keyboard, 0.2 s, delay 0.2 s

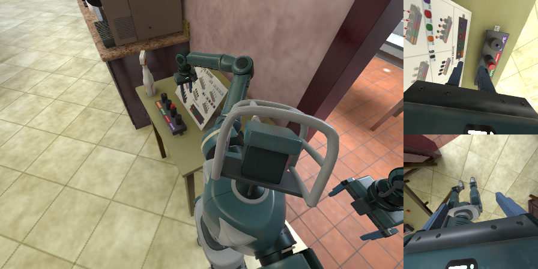R 416 547 157, -1 100 0, 30 0 -95, 110. L -79 683 855, 2 100 2, -91 2 -42, 35. Base. Camera 907, 1 78 62, 100 -1 0

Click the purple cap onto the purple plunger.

L> d35 r25 w20 q11 l2
